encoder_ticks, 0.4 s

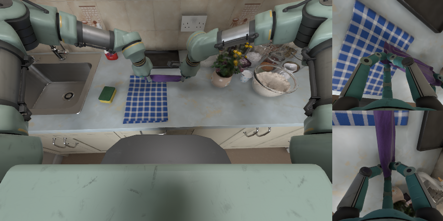R joints 104 24 -122 101 93 -62 130, 574 -100 1010, 34 7 -94, 82 -51 26, 1, tips 0 -9 148, 9 5 148, -5 3 148. L joints 103 24 -121 100 -120 63 35, 575 98 1010, 34 -8 -94, 81 -49 33, 2, tips 0 6 147, 8 -6 148, -9 -7 148. Torso joints 467. Base. Head 0 60. Camera 95 -1 1485, 50 0 -87, 0 -100 0
3233,2319,656,3196,3110,1338,3531,1,0,-9,148,9,5,148,-5,3,148,3225,2322,668,3189,681,2765,2446,2,0,6,147,8,-6,148,-9,-7,148,467,0,0,2048,2047,2730

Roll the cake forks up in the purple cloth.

3233,2319,656,3196,3110,1338,3532,25,0,15,133,-17,-10,127,23,-13,126,3225,2322,668,3190,681,2765,2446,22,0,-17,134,-18,10,127,18,10,127,467,0,1,2048,2047,2730
